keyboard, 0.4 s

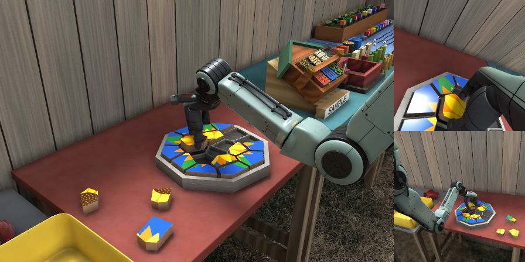R -7 530 957, 0 100 0, -23 0 97, 30, tips 19 22 149, 19 88 150, 8 54 76, -13 51 67. Base. Camera 606, 0 47 88, 100 0 0

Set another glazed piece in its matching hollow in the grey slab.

> f14 x15
